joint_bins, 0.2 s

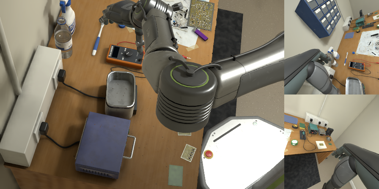R joints 27 46 95 42 -83 12, 688 -494 326, 0 0 -100, 100 0 0, 114, tips 18 -13 147, 25 124 148, 5 125 149, -15 125 145, -33 123 122. L joints -18 102 127 59 -40 51, 471 530 393, 0 0 -100, -100 0 0, 114, tips 18 13 147, 25 -124 148, 5 -124 149, -15 -125 145, -33 -123 122. Torso joints 880. Camera -138 1027 1391, 35 -36 -86, -57 -82 11

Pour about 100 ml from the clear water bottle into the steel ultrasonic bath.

127 127 127 127 130 127 255 128 128 128 128 128 128 128 128 128 128 128 128 128 128 128 132 118 128 127 120 122 255 128 128 128 128 128 128 128 128 128 128 128 128 128 128 128 114
